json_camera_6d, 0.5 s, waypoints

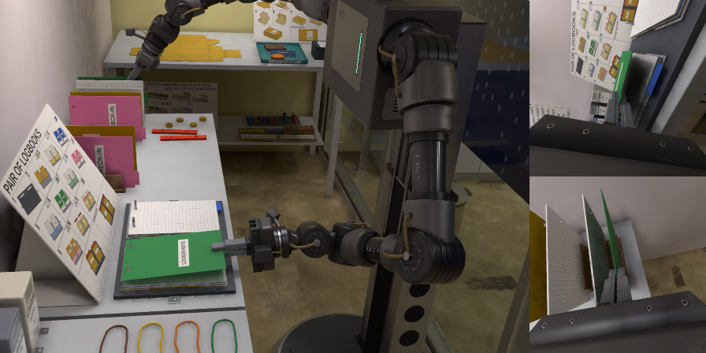R -445 -317 1933, -61 74 30, -13 -46 88, 2. L -102 156 1253, -99 10 -9, 4 88 47, 1. Base. Camera 1616, 5 -89 -46
{"right": {"position": [-0.445, -0.317, 1.933], "rotation": [-0.785, -0.493, -0.375, -0.128, -0.463, 0.877], "gripper": 0.002}, "left": {"position": [-0.102, 0.156, 1.253], "rotation": [-0.128, -0.458, 0.880, 0.041, 0.884, 0.466], "gripper": 0.001}, "base": [0.000, 0.000, 0.000]}

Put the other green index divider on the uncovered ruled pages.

{"right": {"position": [-0.445, -0.317, 1.934], "rotation": [-0.784, -0.501, -0.365, -0.119, -0.457, 0.882], "gripper": 0.000}, "left": {"position": [-0.102, 0.163, 1.257], "rotation": [-0.131, -0.454, 0.882, 0.053, 0.885, 0.463], "gripper": 0.000}, "base": [0.000, 0.000, 0.000]}
